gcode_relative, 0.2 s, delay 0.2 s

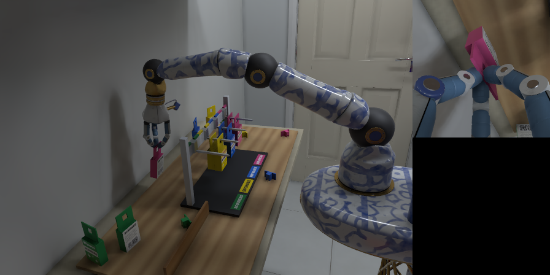R 712 57 189, 13 2 -99, -61 79 -7, 0, tips 0 -7 146, 9 6 147, -7 3 146. Base. Camera 147 926 673, 36 -83 -42, -93 -37 -7

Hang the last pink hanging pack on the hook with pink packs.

G91 G1 X-2.1 Y-2.2 Z4.6 A0.2 B0.0 C-1.3 S0.0
